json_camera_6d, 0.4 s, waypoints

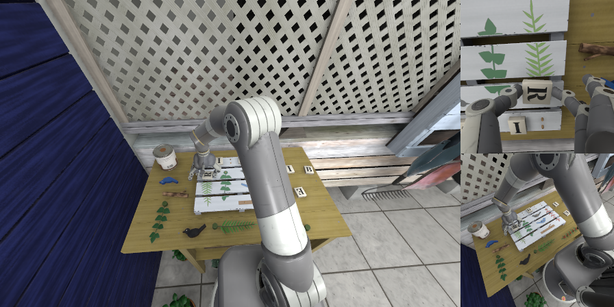R -131 120 882, 0 71 71, -100 -3 3, 53, tips 0 -40 176, 30 95 176, 0 36 178, -30 95 176. Base. Camera 811, 0 -70 -71
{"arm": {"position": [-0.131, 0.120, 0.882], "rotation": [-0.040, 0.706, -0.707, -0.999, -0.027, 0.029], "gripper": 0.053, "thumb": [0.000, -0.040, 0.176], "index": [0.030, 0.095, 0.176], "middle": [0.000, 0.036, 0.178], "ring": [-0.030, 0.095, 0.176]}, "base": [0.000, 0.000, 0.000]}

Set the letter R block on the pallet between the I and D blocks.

{"arm": {"position": [-0.057, 0.060, 0.942], "rotation": [-0.776, 0.449, -0.443, -0.631, -0.548, 0.550], "gripper": 0.038, "thumb": [0.000, -0.030, 0.174], "index": [0.030, 0.095, 0.176], "middle": [0.000, 0.022, 0.175], "ring": [-0.030, 0.096, 0.176]}, "base": [0.000, 0.000, 0.000]}
